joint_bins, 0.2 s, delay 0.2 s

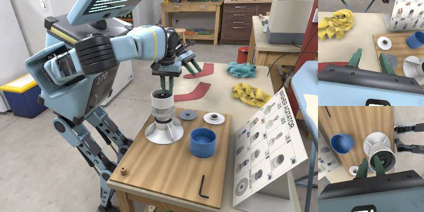R joints 141 29 -104 107 -70 83 163, 453 -103 1024, 0 -1 -100, -100 -1 0, 21. L joints 97 73 -76 132 -131 55 49, 514 261 966, 70 -26 -67, -35 -94 0, 52. Torso joints 408. Camera 698 -890 1443, -29 81 -51, 95 31 -5

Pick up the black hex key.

118 136 123 104 119 129 96 48 128 128 128 128 128 128 128 119 128
